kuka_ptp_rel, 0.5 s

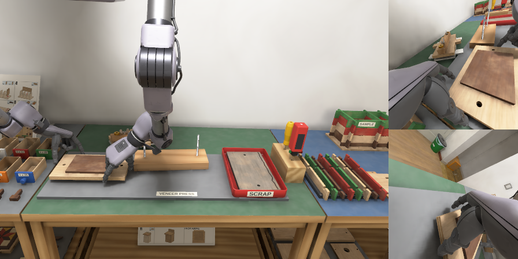R joints -41 -1 77 -130 58 9, 18 -60 887, 30 23 -93, -61 79 0, 62, tips 15 -6 124, 25 98 126, 5 44 74, -11 40 66, -27 38 60. L joints -30 10 71 -110 46 98, 127 148 883, -30 -24 -92, -74 67 7, 62, tips 15 6 125, 25 -98 126, 5 -44 75, -11 -40 66, -27 -38 60. Torso joints 770. Base. Camera -809 -269 1467, 90 -6 -44, -5 -100 5

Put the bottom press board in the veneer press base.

R: PTP_REL {A1 0.91, A2 -0.57, A3 -0.75, A4 -0.68, A5 -0.01, A6 0.26}
R: GRIP(56.4)
R: SET_thumb({thumb_x 0.0, thumb_y 1.1, thumb_z 0.0})
R: SET_index({index_x -0.8, index_y -5.0, index_z 0.0})
L: PTP_REL {A1 -0.34, A2 -0.67, A3 -0.44, A4 0.01, A5 -0.52, A6 -0.89}
L: GRIP(55.1)
L: SET_thumb({thumb_x 0.1, thumb_y -3.9, thumb_z 0.0})
L: SET_index({index_x -1.2, index_y 4.7, index_z 0.2})
